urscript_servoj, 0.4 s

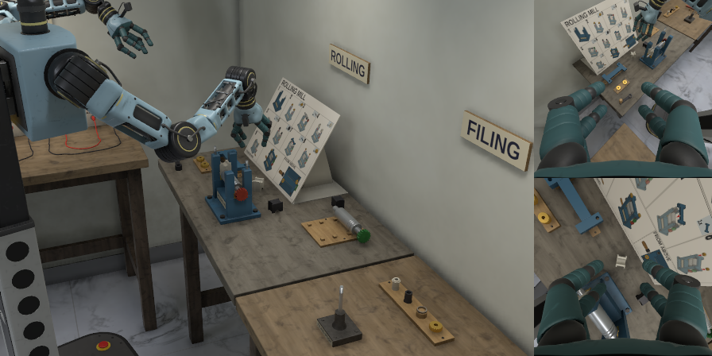R joints 43 10 -28 77 28 -92 70, 608 -119 977, 29 15 -94, 71 -70 10, 50, tips 19 -33 131, 19 33 131, -19 33 131, -19 -33 131. L joints 52 96 -45 110 -46 61 -143, 462 311 1189, 38 -66 -64, -87 -50 0, 47, tips 19 32 131, 19 -31 131, -19 -31 131, -19 31 131. Torso joints 791. Base. Camera -363 -1548 1681, 52 73 -44, 81 -58 0
servoj([0.7511, 0.1786, -0.4882, 1.3449, 0.4966, -1.6090, 1.2206]) # right
rq_move(141) # right
set_thumb([0.019, -0.033, 0.131]) # right
set_index([0.019, 0.033, 0.131]) # right
set_middle([-0.019, 0.033, 0.131]) # right
set_ring([-0.019, -0.033, 0.131]) # right
servoj([0.9093, 1.6758, -0.7879, 1.9187, -0.8084, 1.0635, -2.4919]) # left
rq_move(148) # left
set_thumb([0.019, 0.032, 0.131]) # left
set_index([0.019, -0.031, 0.131]) # left
set_middle([-0.019, -0.031, 0.131]) # left
set_ring([-0.019, 0.031, 0.131]) # left
set_torso([0.791])
set_base([0.000, 0.000, 0.0000])

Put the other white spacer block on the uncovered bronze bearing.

servoj([0.7209, 0.1098, -0.4462, 1.1615, 0.4339, -1.4790, 1.3903]) # right
set_index([0.019, -0.032, 0.131]) # left
set_middle([-0.019, -0.032, 0.131]) # left
set_ring([-0.019, 0.032, 0.131]) # left
set_base([0.000, 0.000, 0.0001])
